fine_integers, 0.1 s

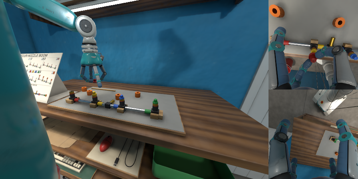R 418 -21 360, 0 0 -100, 0 100 0, 126, tips 0 -73 123, 72 0 123, 0 72 123, -72 0 123. L 283 492 128, 0 0 -100, 99 -14 0, 15, tips 0 15 111, 80 0 119, 0 -13 111, -87 0 116. Base. Head 47 19. Camera 140 68 232, 64 69 -33, 73 -68 0
41771,-2105,36014,14,-31388,-6,12610,0,-7255,12322,7237,0,12328,0,7238,12328,-7237,0,12328,28331,49237,12821,-23642,-20638,-42,1474,0,1502,11091,8007,0,11925,0,-1312,11088,-8668,0,11637,0,0,0,8204,3314

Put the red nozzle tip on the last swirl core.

41786,-2111,36006,14,-31402,-9,12610,0,-7253,12323,7235,0,12329,0,7235,12329,-7235,0,12329,24664,53564,12753,-23614,-20628,-33,1,0,1165,10899,7974,0,11941,0,-803,10796,-8693,0,11652,-2,2,0,8202,3315
